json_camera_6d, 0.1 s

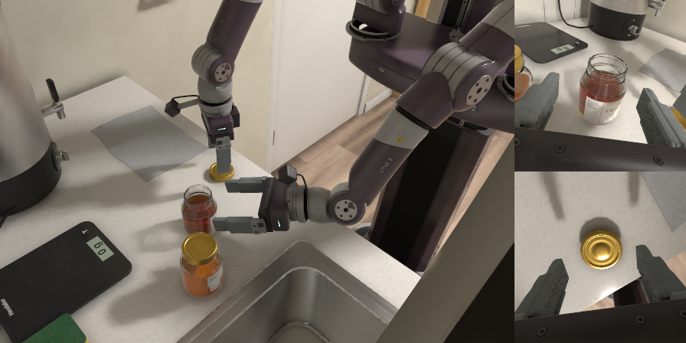R -85 -37 976, -1 73 68, -30 -65 70, 79. L -58 62 829, -97 3 25, 17 -66 73, 90. Camera 696, 2 -74 -68
{"right": {"position": [-0.085, -0.037, 0.976], "rotation": [-0.955, 0.196, -0.222, -0.296, -0.651, 0.699], "gripper": 0.079}, "left": {"position": [-0.058, 0.062, 0.829], "rotation": [-0.182, -0.751, -0.634, 0.170, -0.659, 0.732], "gripper": 0.090}}

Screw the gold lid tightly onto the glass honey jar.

{"right": {"position": [-0.083, -0.021, 0.993], "rotation": [-0.955, 0.197, -0.222, -0.296, -0.651, 0.699], "gripper": 0.079}, "left": {"position": [-0.074, 0.070, 0.850], "rotation": [-0.183, -0.751, -0.634, 0.170, -0.660, 0.732], "gripper": 0.090}}
